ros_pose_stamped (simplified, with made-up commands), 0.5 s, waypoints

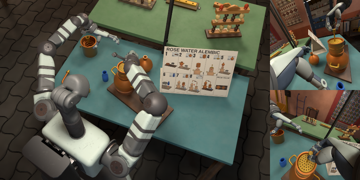R 526 96 293, -4 49 -87, 100 6 -1, 8, tips 13 28 105, 20 49 106, 5 48 105, -9 36 47. L 573 264 236, -34 -46 -82, -67 73 -14, 81, tips 13 31 89, 18 -110 90, 3 -110 91, -11 -111 88. Base. Camera -186 -435 1427, 44 29 -85, 57 -82 1
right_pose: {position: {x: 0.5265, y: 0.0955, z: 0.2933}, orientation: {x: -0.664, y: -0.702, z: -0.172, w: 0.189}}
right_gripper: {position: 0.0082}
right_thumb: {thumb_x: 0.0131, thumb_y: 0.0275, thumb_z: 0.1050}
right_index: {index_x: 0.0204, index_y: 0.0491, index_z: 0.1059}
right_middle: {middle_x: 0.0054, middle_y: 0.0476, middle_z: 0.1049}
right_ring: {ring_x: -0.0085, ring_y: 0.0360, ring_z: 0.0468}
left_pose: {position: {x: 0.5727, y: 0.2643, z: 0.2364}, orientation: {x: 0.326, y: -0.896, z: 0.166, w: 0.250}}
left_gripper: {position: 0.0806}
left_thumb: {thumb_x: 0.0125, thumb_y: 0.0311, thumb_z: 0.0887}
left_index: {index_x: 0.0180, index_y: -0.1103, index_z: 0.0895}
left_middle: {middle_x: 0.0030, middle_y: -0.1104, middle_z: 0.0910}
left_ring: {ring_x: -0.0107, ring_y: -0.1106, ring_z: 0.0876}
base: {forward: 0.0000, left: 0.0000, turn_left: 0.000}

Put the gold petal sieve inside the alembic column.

right_pose: {position: {x: 0.5260, y: 0.0955, z: 0.2525}, orientation: {x: -0.664, y: -0.702, z: -0.172, w: 0.190}}
right_gripper: {position: 0.0000}
right_thumb: {thumb_x: 0.0159, thumb_y: 0.0370, thumb_z: 0.1025}
right_index: {index_x: 0.0186, index_y: 0.0410, index_z: 0.1030}
right_middle: {middle_x: 0.0054, middle_y: 0.0467, middle_z: 0.1045}
right_ring: {ring_x: -0.0085, ring_y: 0.0361, ring_z: 0.0467}
left_pose: {position: {x: 0.5726, y: 0.2643, z: 0.2364}, orientation: {x: 0.326, y: -0.897, z: 0.166, w: 0.250}}
left_gripper: {position: 0.0802}
left_thumb: {thumb_x: 0.0125, thumb_y: 0.0313, thumb_z: 0.0885}
left_index: {index_x: 0.0180, index_y: -0.1110, index_z: 0.0901}
left_middle: {middle_x: 0.0030, middle_y: -0.1105, middle_z: 0.0909}
left_ring: {ring_x: -0.0102, ring_y: -0.1098, ring_z: 0.0882}
